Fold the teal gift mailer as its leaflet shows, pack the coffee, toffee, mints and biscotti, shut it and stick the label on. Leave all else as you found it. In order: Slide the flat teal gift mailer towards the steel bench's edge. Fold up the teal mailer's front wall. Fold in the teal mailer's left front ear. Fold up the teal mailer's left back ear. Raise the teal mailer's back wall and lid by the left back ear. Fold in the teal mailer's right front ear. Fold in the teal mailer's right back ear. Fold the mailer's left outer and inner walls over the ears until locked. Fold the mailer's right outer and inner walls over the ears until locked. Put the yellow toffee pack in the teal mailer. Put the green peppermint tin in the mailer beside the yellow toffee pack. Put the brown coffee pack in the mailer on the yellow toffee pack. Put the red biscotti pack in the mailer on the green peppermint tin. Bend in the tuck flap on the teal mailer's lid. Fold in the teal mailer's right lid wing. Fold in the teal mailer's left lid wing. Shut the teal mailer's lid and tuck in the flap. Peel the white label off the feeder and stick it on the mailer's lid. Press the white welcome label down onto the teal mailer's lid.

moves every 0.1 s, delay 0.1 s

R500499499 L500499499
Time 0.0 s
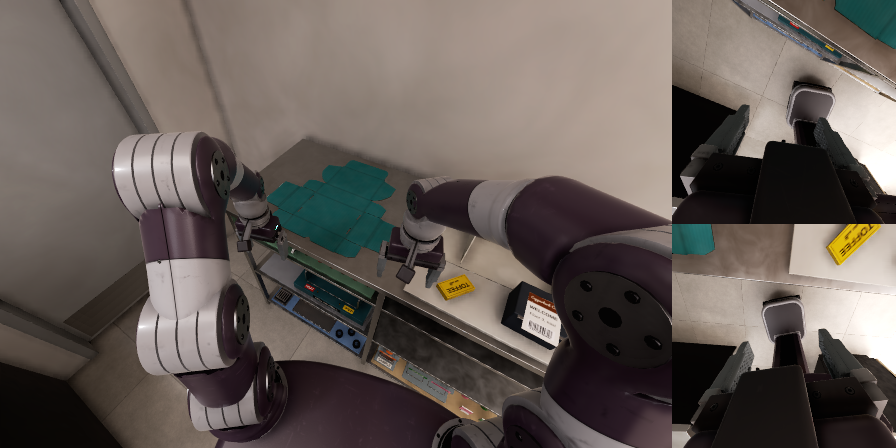C548 R536633327500600500596500474094e547541268 L451652358500600501597500474094e457548307 E515548

R500497499 L500496499
R501490498e500491500 L501490499e500491500
R501482498e500482500 L501482498e500482500
R500476499e500478499 L500476498e500478499
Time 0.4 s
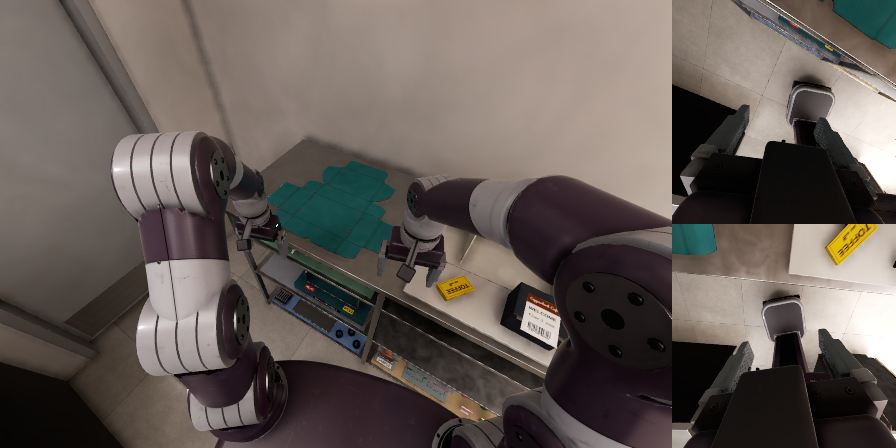C548 R536632327500600500596500474094e548542267 L452652358500600500597500474094e457549306 E515548

R500475499e500479498 L500474499e500478498
R500477498e500479499 L500476499e500479499
R501478498e500479500 L501479499e500480500
R501479499e500479500 L501479499e500480500
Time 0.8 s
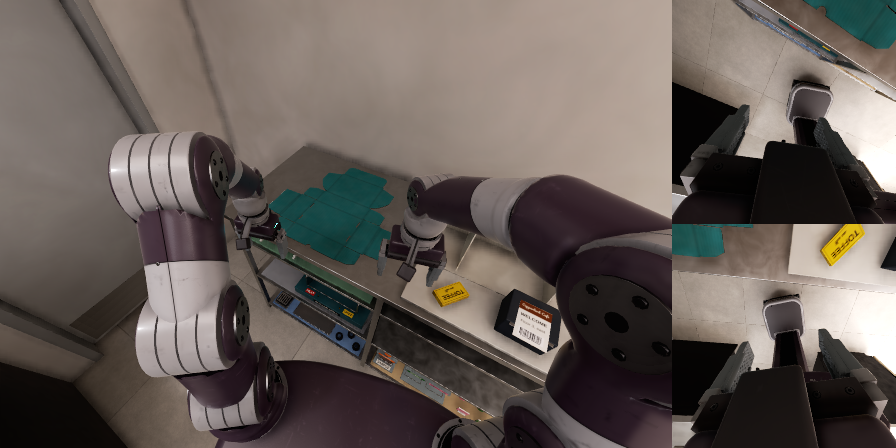C548 R536631327500600500596500474094e548542267 L451651358500600500597500474094e457549306 E515548

R500484499e500480502 L500483499e500480503
R500492499e499487503 L500492499e499487504
hold
hold
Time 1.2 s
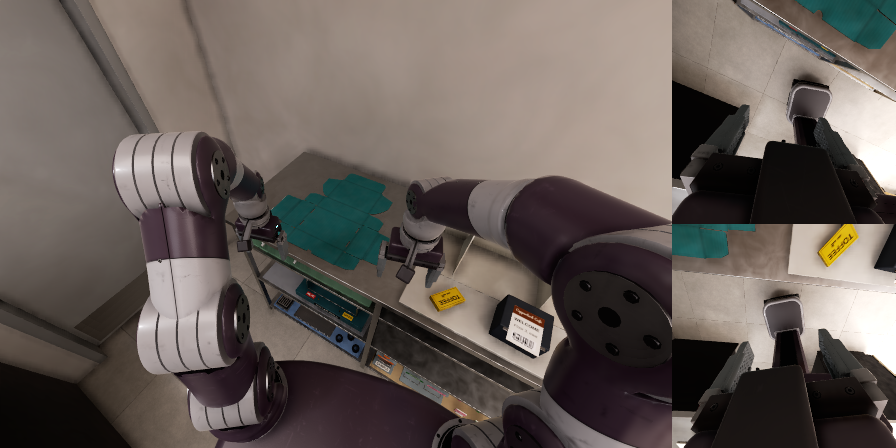C548 R536633327500600500596500474094e547541268 L451653358500600500597500474094e457549307 E515548

hold
hold
hold
B501504499
B504511495
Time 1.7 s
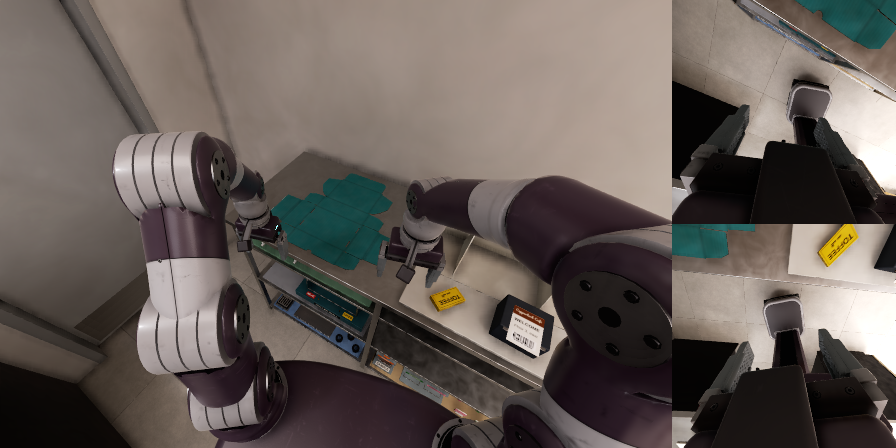C548 R536633327500600500596500474094e547541268 L451652358500600500597500474094e457548307 E515548

B507521491
L497500501 B510530488
B512538485
B515546482
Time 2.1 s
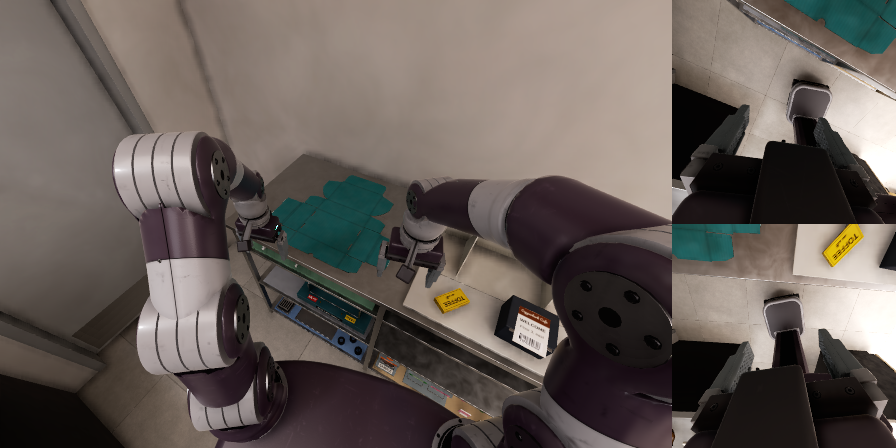C548 R535632327499600501596501474094e546541269 L451652358500600501597501474094e455548308 E515548

B517552479
B519556477
B520559476
L500500500 B521562475
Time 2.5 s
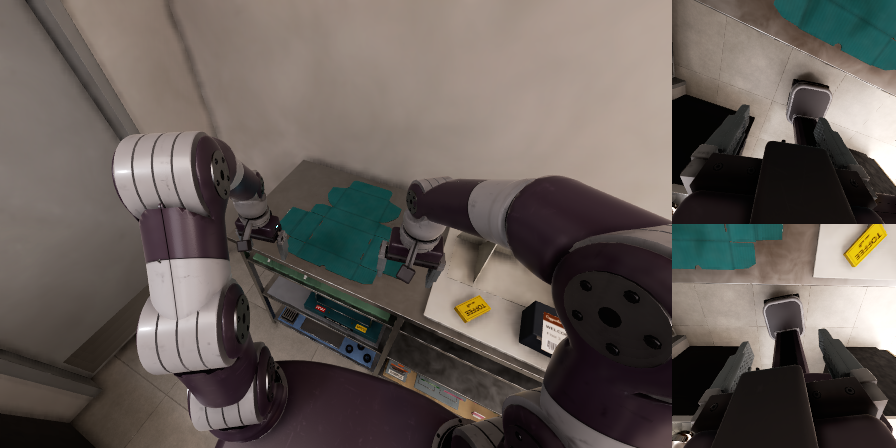C548 R536632327500600500596500474094e547541268 L451652358500600501597500474094e456548307 E515548

B522564474
B522563475
B521561476
B519558476
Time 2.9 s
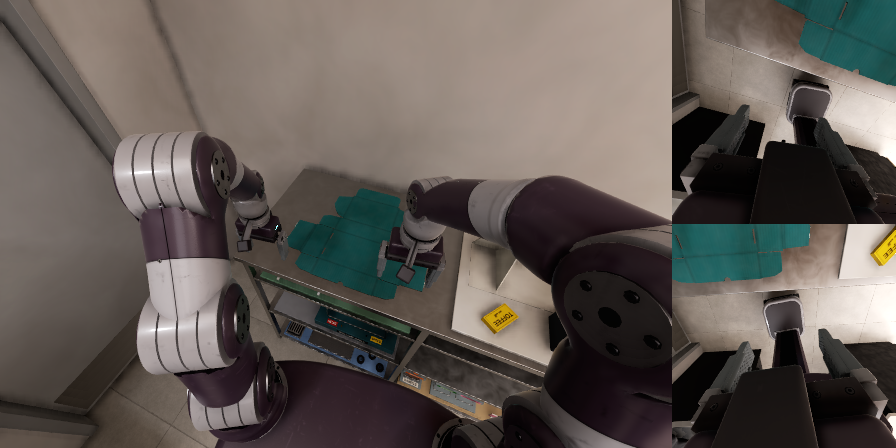C548 R536632327500600500596500474094e548541268 L452652358500600500597500474094e457548307 E515548

B518553478
B516547481
B513540484
B510531487
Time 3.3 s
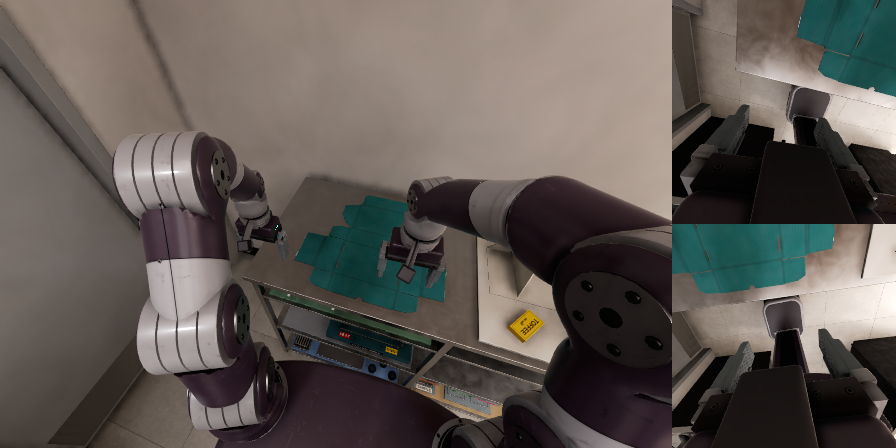C548 R536632327500600500596500474094e548541267 L452652358500600500597500474094e458548306 E515548

B508523490
B505514494
hold
hold
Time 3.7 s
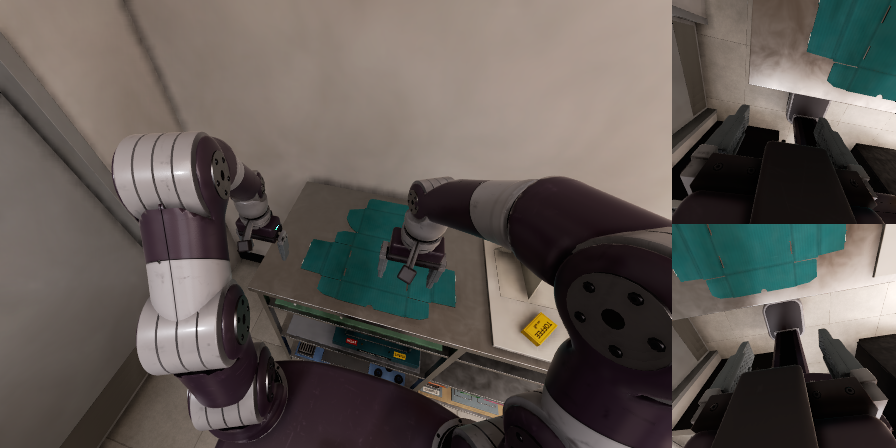C548 R536632326500600500596500474094e549541267 L452652358500600500597500474094e458548306 E515548

B500500500
E490506
E469519
E447532
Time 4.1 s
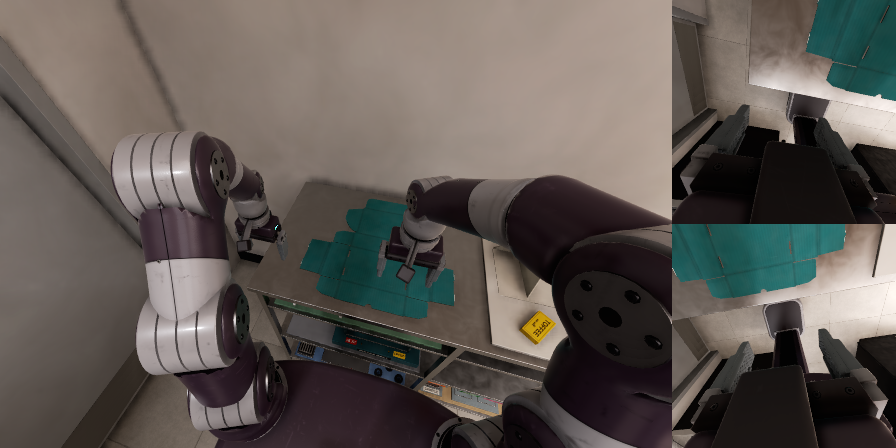C549 R535632327500600500597500475094e546541269 L450652358500600500597500475094e455548307 E514548

E441536
E456526
hold
hold
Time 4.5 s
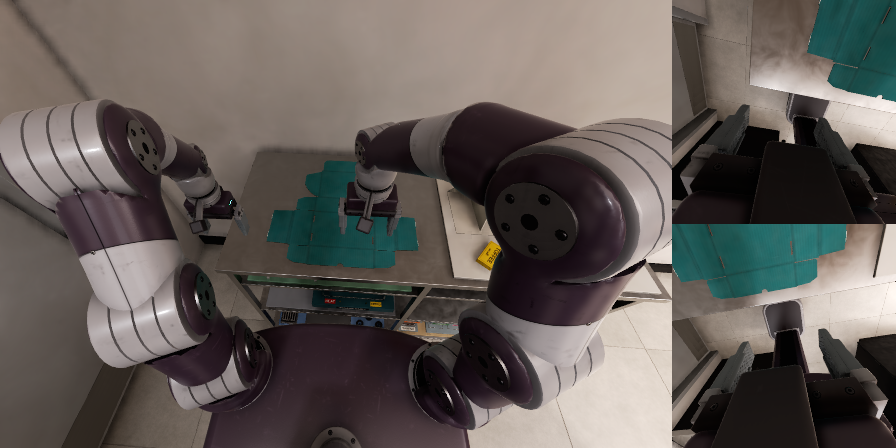C556 R513630334500600500600500496094e538538279 L424650346500600500600500496094e441546297 E502556

hold
hold
hold
hold
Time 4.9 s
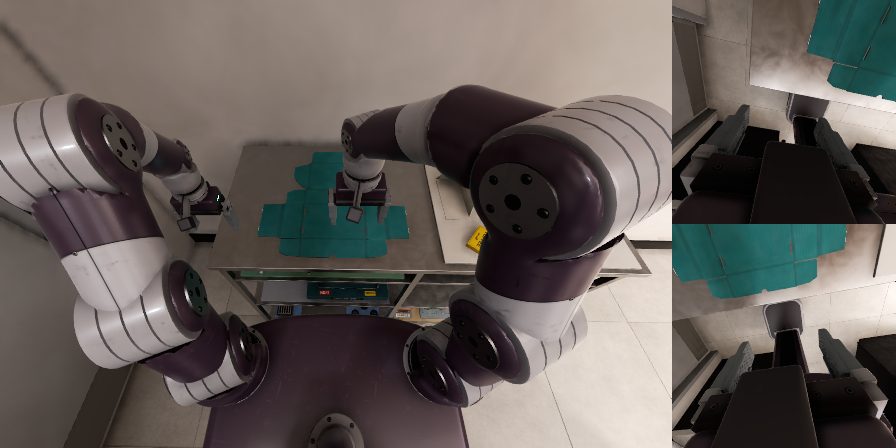C557 R510630335500600500600500499094e537538281 L421650343500600500600500500094e439546295 E500557

R502508505 L511505506500508500500
R503518511 L521510513500516500496
R504522514 L525512517500519500500
R503520514 L525512517500519500497
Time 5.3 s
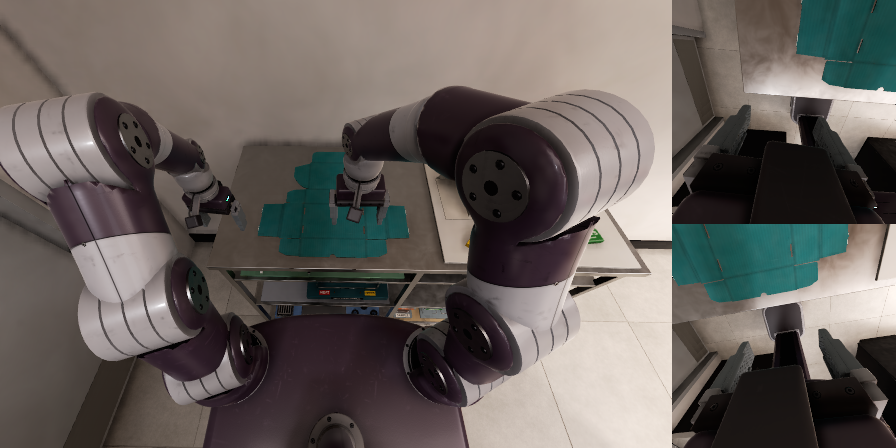C557 R511635338500600500600500499094e535539285 L426653347500600500599500484090e440547299 E500557

R503520513 L525512516500519500500
R503520511500500500497 L524512515501519500500
R503520512 L524512515501519499500
R503520513 L524512516501518499495
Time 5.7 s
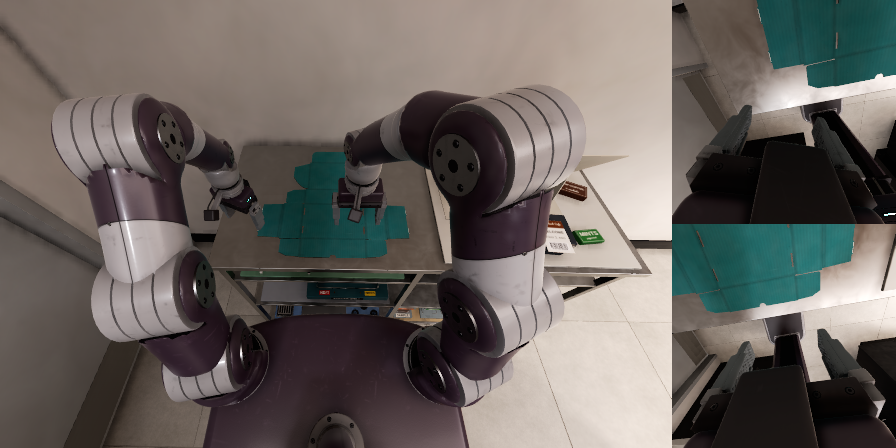C557 R512644344500600499600500499091e532543293 L437659355499600500590500456088e444551305 E500557

R503520513 L524512516500518500500
R503519513 L524512516500519500500
R503520512 L525512516501519499500
R503520512501500500497 L524512516501518499496
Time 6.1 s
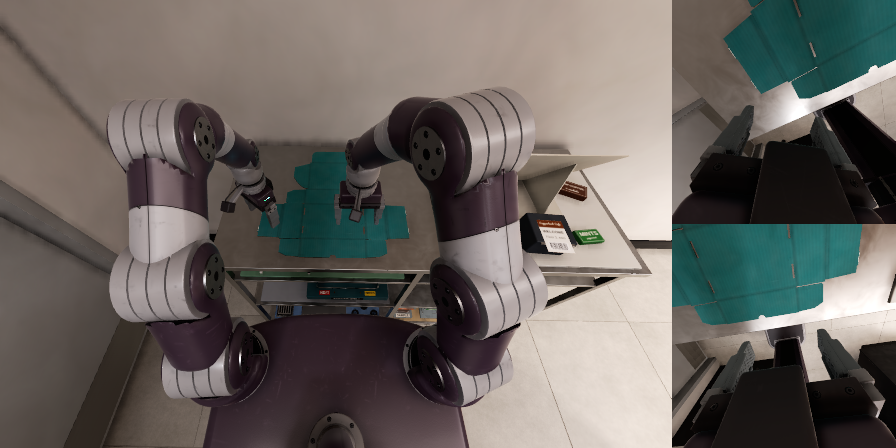C557 R513654350500600499600500499091e530549302 L448664362500600500574500432083e449557313 E500557

R503520512 L524512516501519500500
R503520512 L524512516501519500500
R503520513 L524512516500518500500
R503520513 L524512516500518499496
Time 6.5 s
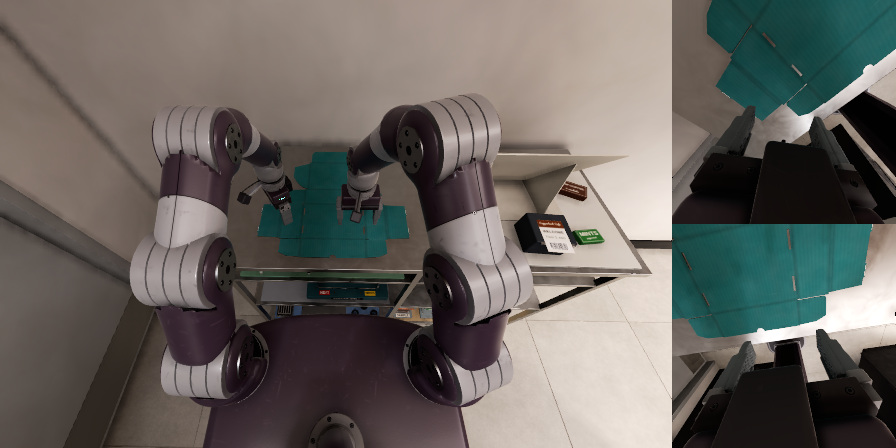C557 R514663356500600500600500499088e529555310 L458670369499600500551500414079e454563320 E500557

R503520513 L524512516501519499500
R503520512501499500497 L523512515501519500500
R502520512 L523512515500518500500
R502520513 L524512516500518499495
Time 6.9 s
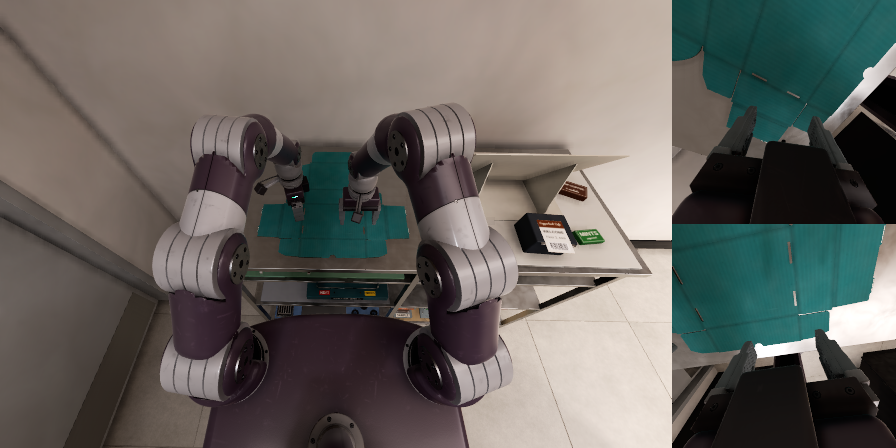C557 R515673362500600500600500500085e528562318 L469676377499600500525500403075e460571325 E500557

R503520513 L524512516501519499500
R503519512 L522511515501517500500
R501511506 L513507508501510500500
hold
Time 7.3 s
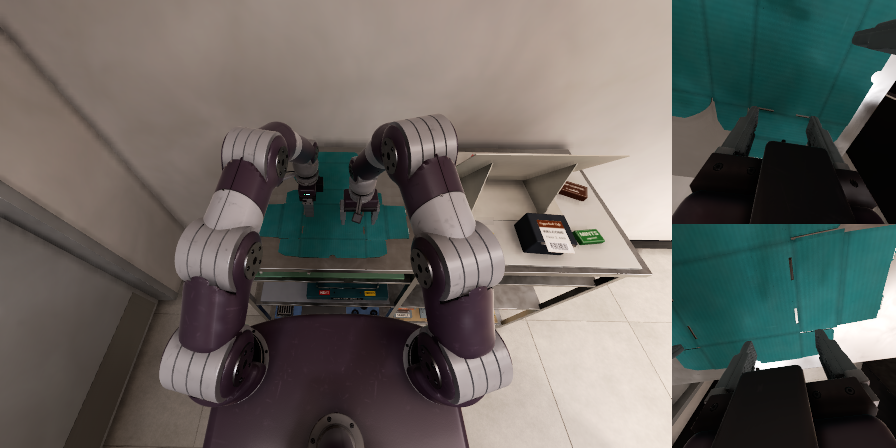C557 R516682368500600500600500500085e528570324 L479682383499600499499499400070e466580330 E500557

L500498498
hold
hold
R501500500 L500499500500500500500
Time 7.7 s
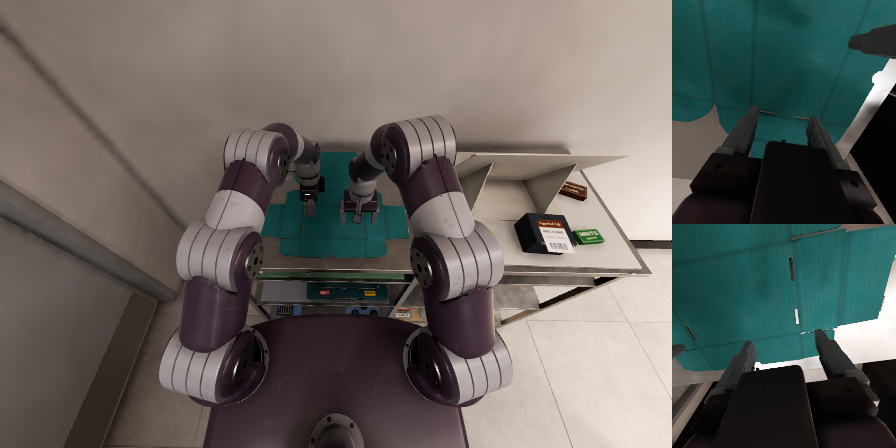C557 R516682368500600500600500500085e528571325 L479682384500600500498500400070e467581331 E500557

hold
R501499500
hold
hold
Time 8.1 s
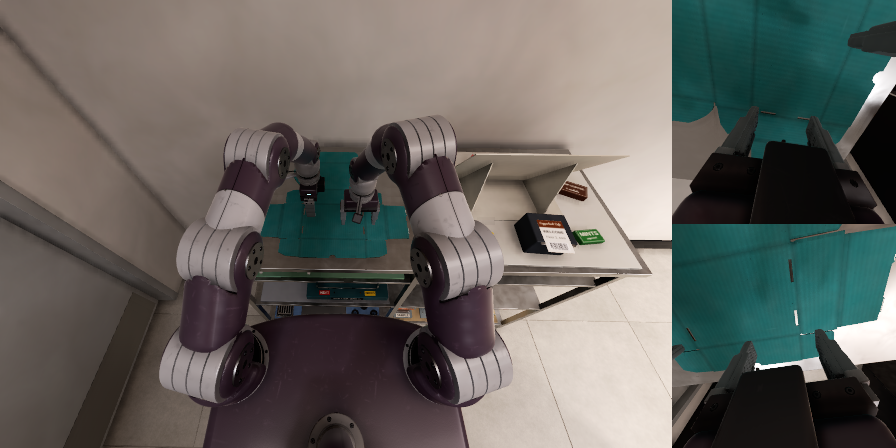C557 R516682368500600500600500500085e528571325 L479682384500600500498500400070e467581331 E500557

hold
R500511517500501500500
R499524534 L500503500
R499529540499501500500 L500520507
R500527540500501500500 L500536513
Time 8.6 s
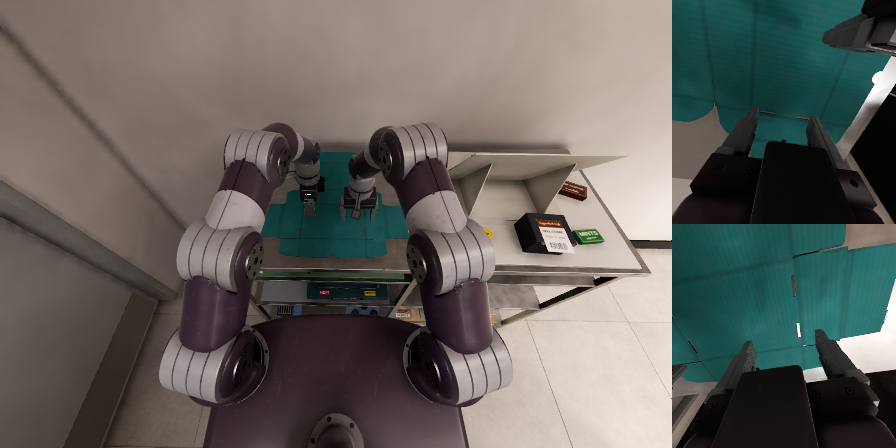C557 R516687376500600500600500499085e528579330 L479682384500600500498500400070e467581332 E500557

R500523533 L501537512
R499518524502501500500 L501528508
R500513511504501500500 L500519503
R500511502506500500500 L500513500
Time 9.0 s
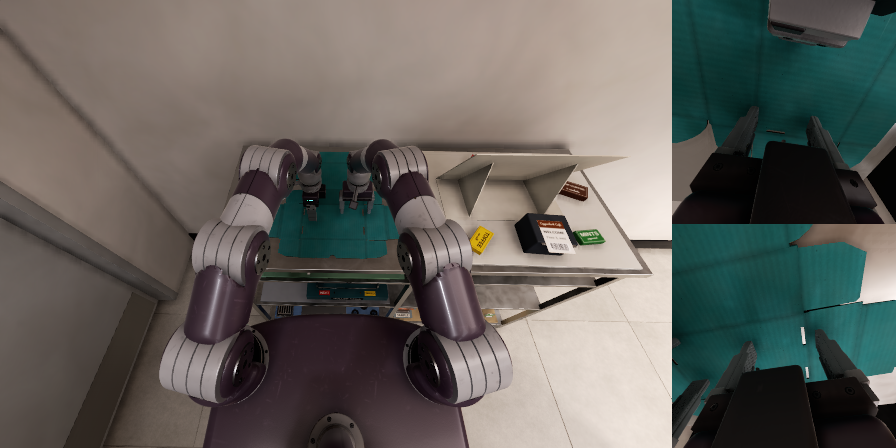C557 R516697390500600499600500498085e528597336 L479697388500600499498499400070e467595335 E500557

R500506498 L500506498
R500506498501500500500
L500506499
hold
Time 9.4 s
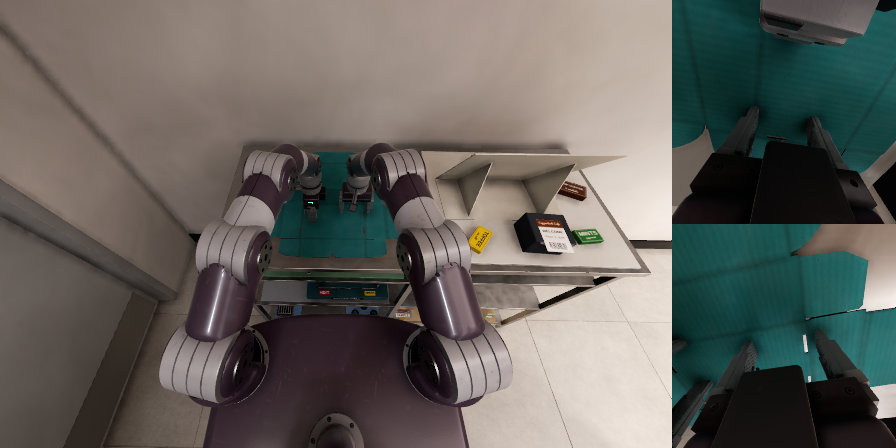C557 R516699393500600505600500498085e528597338 L479699390500600501498501400069e467598338 E500557

R500506497 L500506497
R500506487 L500506488
R500505477 L500505477499500500500
R500505469 L500506469
R500505466 L499506467
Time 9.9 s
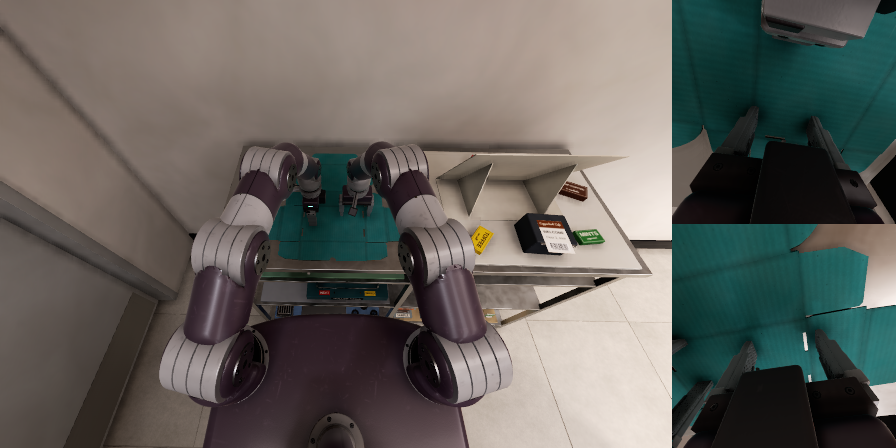C557 R516699387500600506600500498085e527594336 L479699385500600501498501400069e467594335 E500557

R500505467 L499505468
R500505469 L499505469
R500505470 L499505469
R500505469 L499505469499500500500
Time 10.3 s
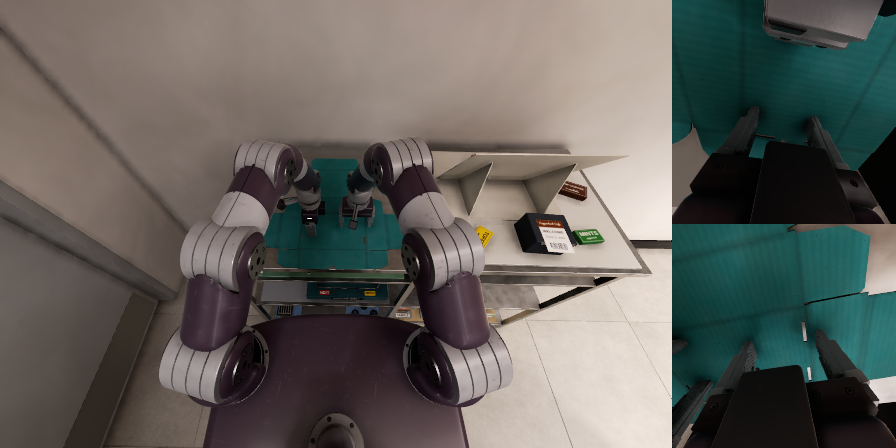C557 R515699376500600506600500498085e526586332 L479699374500600501498501400069e468587332 E500557

R500505468 L499505469
R500505471 L499505471
R501505479 L499505480
hold
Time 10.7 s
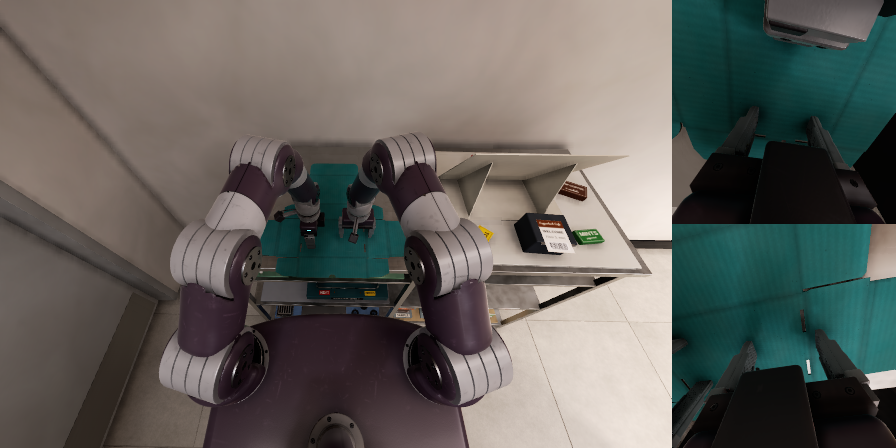C557 R515699366500600506600500498085e525581329 L479699363500600501498501400070e469582329 E500557

hold
hold
R500497498 L499487489503500499500
R500490500498500500500 L498471481507500498505
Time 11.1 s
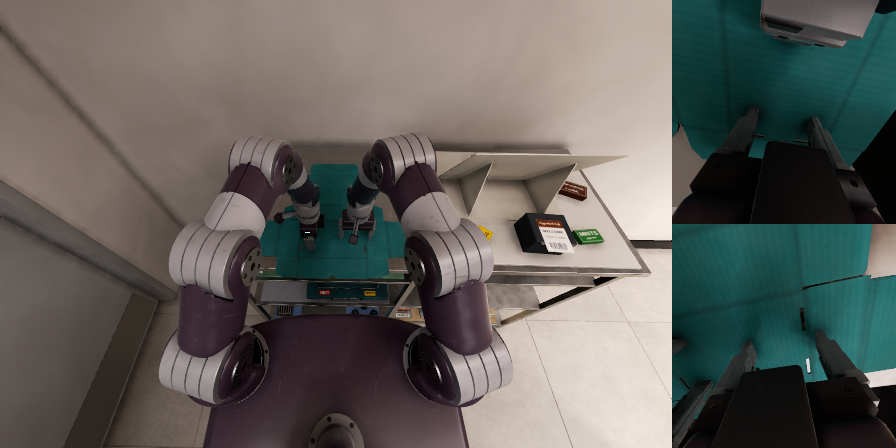C557 R515699365500600505600500498085e525581329 L478699362500600501497501400070e469582328 E500557

R500491504497500500500 L498475475511500497500
R501499505496500500500 L498490469513499496504
R501507504500500500500 L498498468514500495500
R501511502504500500500 L498500468514500495505
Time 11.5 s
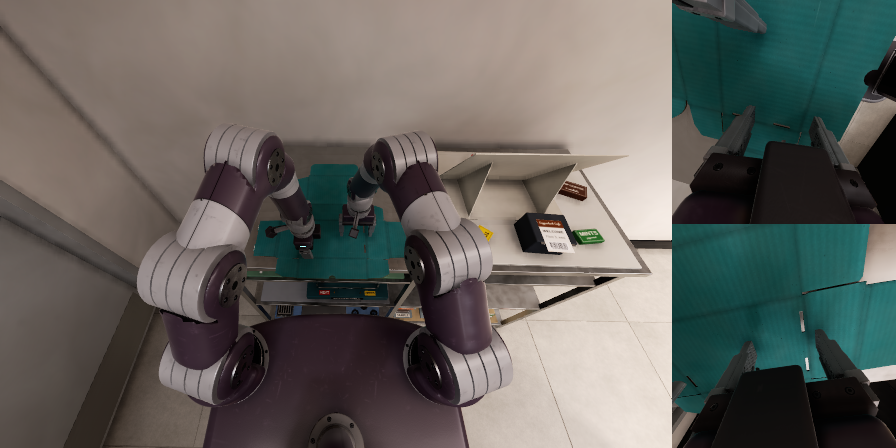C557 R515697367500600501600500498085e526581330 L477691351506598519499519402079e467570319 E500557

R500507499 L498500467514500495500e501499490
R500503499502500500500 L498503468514500494500e503507495
L499517478511500495500e507524508
Re500503501 L499528487507500497500e507536515
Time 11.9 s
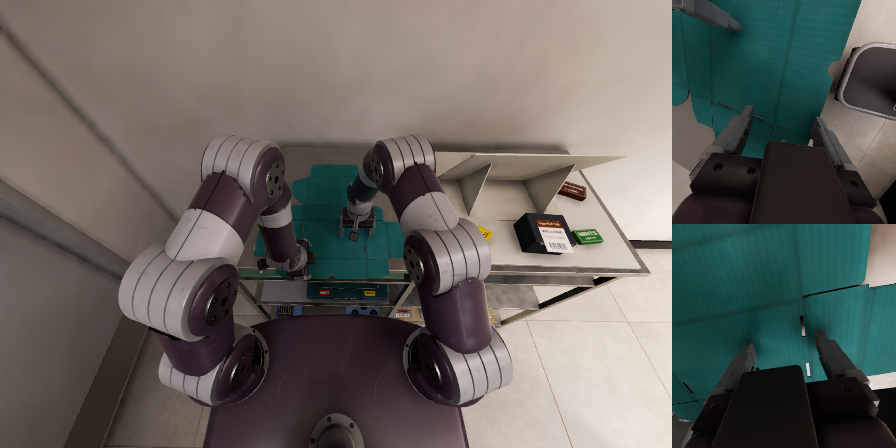C557 R515699368500600505600500498085e525582331 L476693338514591539501539408084e468570314 E500557

L499521493
L500507498
hold
hold
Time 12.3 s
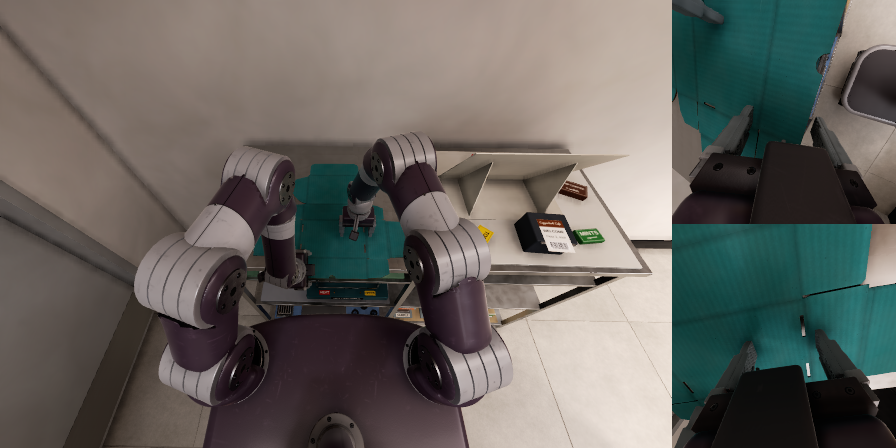C557 R515698367500600505600500498085e525582330 L476699335515589543502543410084e470579318 E500557

hold
R500505499 L501500506
R500507499 L501500511500501499500
L501499510
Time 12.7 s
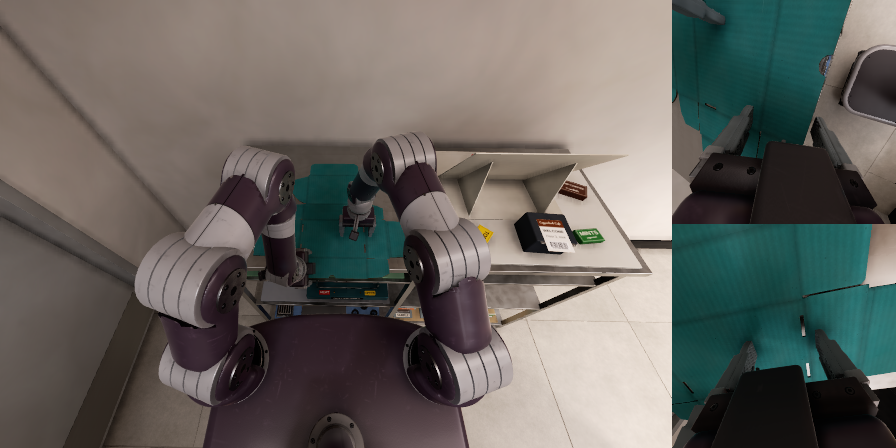C557 R515698368500600505600500498085e525582330 L476699337515589543501543410084e470579318 E500557

L500497506
L500492502
L500488502
L500484504
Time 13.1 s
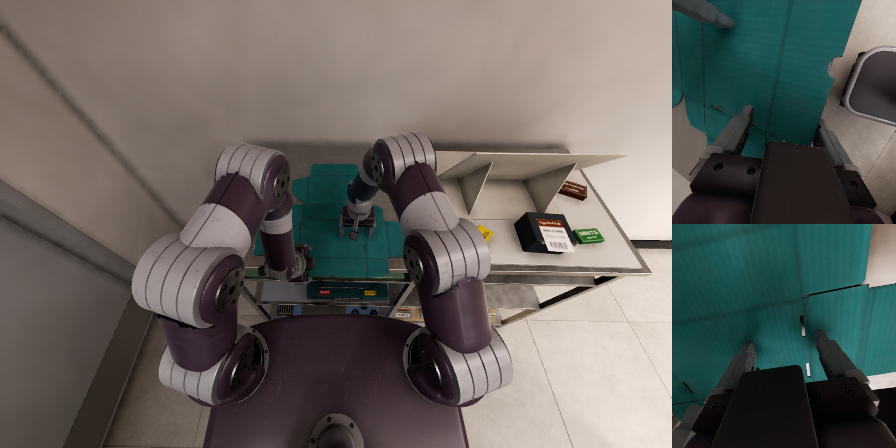C557 R515698368500600505600500497085e525582331 L476697339516589542501543410084e468577319 E500557

L501480506500500500496
L501480510496499502500
L502482514492499503490
L503484519490500504500
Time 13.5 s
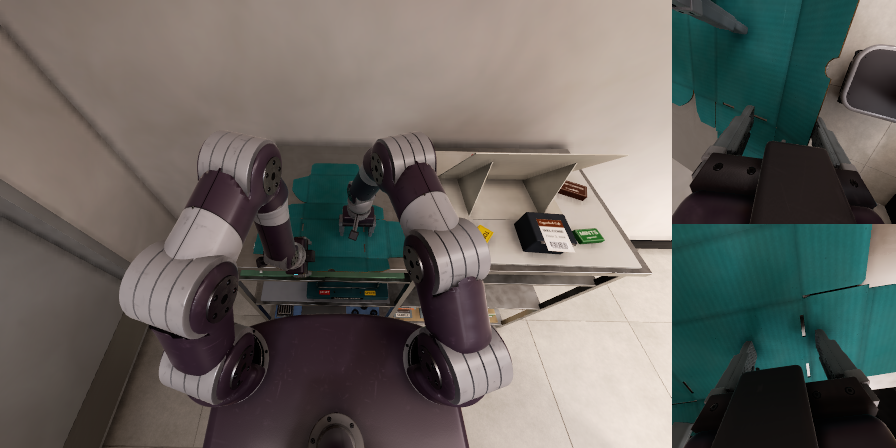C557 R515698368500600505600500496085e526582331 L476690341514592538500538407074e467569315 E500557

L502486522489500505491
Re499505501 L502489521490499504500e502490510
L501493518491499504500
L500495517492499504494
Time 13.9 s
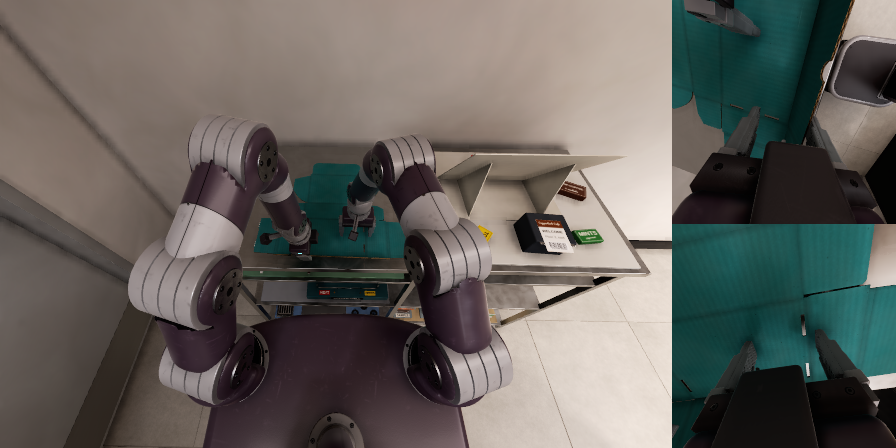C557 R515700368500600505600500497085e525584331 L477686349508597522498522403066e466564315 E500557

L501500517492499502500
L501504521490500502500
L501508522492500502500
L501511521
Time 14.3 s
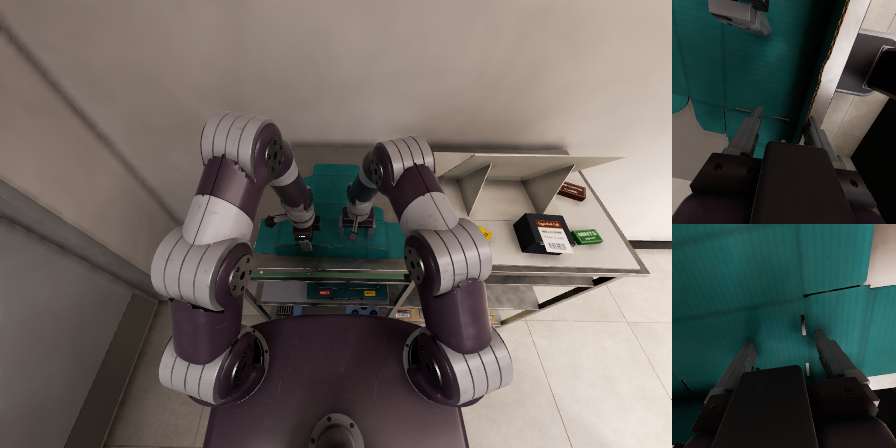C557 R515700368500600505600500497085e525584331 L477687356503600507497507400061e467567321 E500557

L501513517
L500513512
L500510507
hold
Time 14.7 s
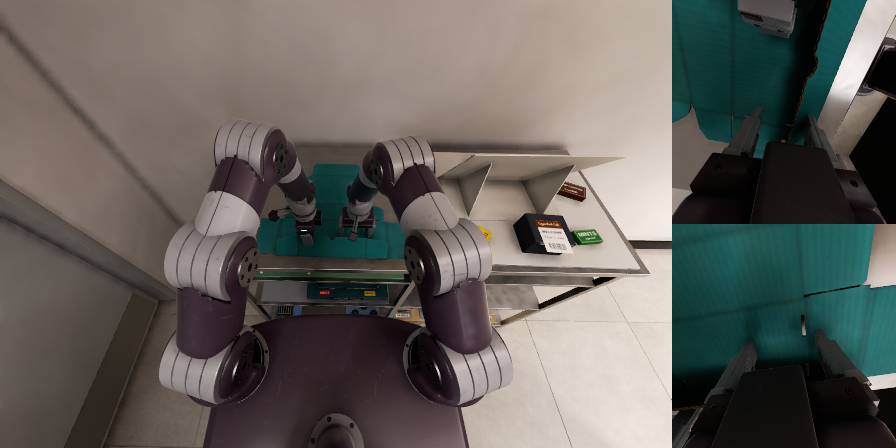C557 R515700368500600505600500497085e525583330 L477692362502600506498506400060e467573326 E500557

hold
hold
L500492501501501501500
L499482498501502501490
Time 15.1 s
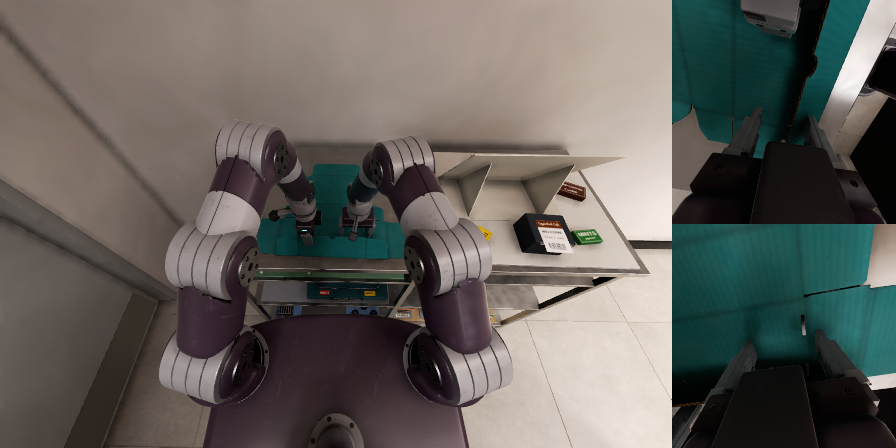C557 R515700368500600505600500497085e525584330 L477691362502600506497506400060e467574327 E500557

L499475488501502500500
L498474477501500499481
L495481467501495494500
L490490461502490490481
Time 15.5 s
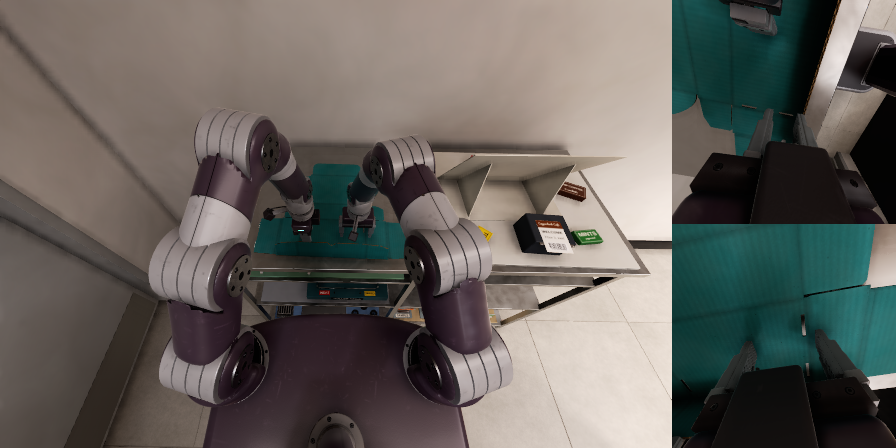C557 R515700368500600505600500496085e525583330 L476681355504600507497507400031e466565320 E500557

L486493460502487489500
L484494461502486488488
L483497464502487488500
L481503470502488488500
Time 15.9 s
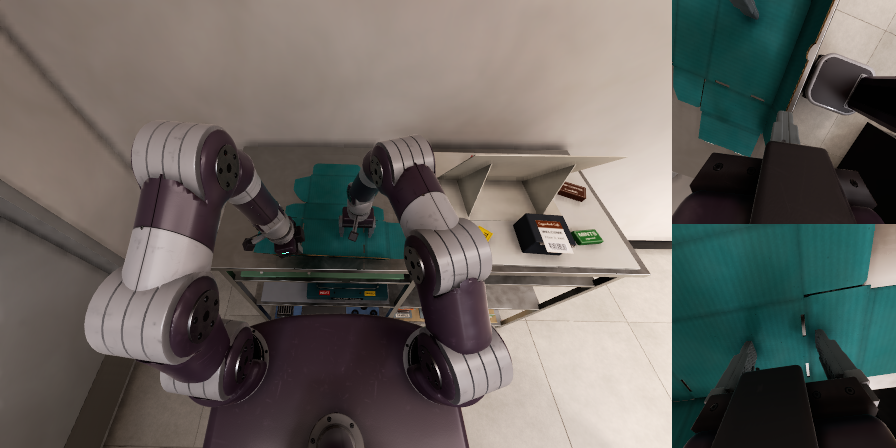C557 R515700368500600505600500496085e526583330 L470679338519597513518510402000e457559306 E500557

L477515483501488489500
L474527494501489490500
L478537504
L485541510500497499500
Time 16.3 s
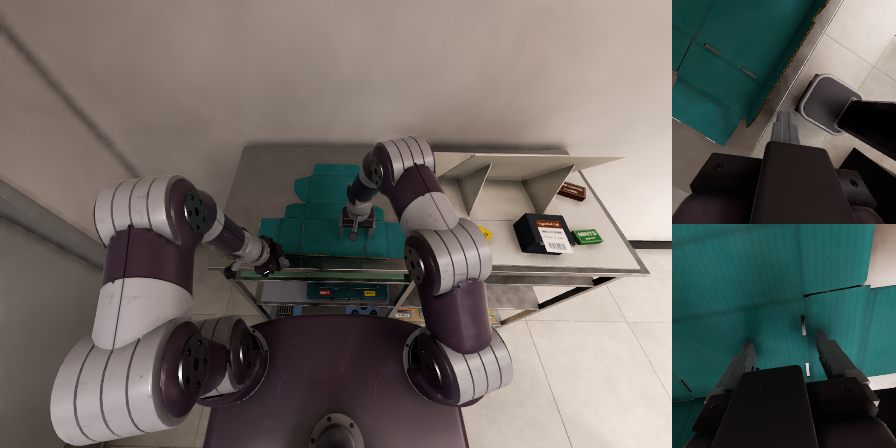C557 R515700368500600505600500497085e526584331 L459687333532593520535508407000e446568294 E500557

L489527516497493499500
Re499505501 L491511521495487497500e490509527
L495501523493485497500
L499497523492485497500
